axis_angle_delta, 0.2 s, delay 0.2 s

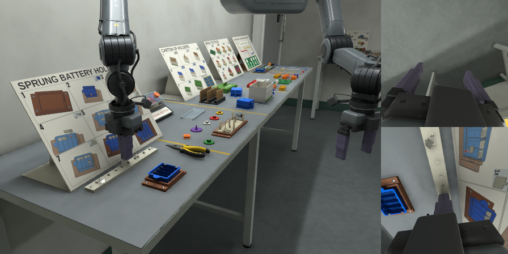R 248 -628 40, 0 0 -100, -78 -62 0, 0. L 494 -17 37, 0 0 -100, 0 -100 0, 94. Base. Camera 1026 -761 400, -86 37 -34, 40 92 -1

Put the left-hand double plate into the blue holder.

right position: 2.0 1.2 1.3; rotation: 0.02 0.04 1.00 27.2
left position: 0.0 0.0 0.0
base: 0.0 0.0 0.0
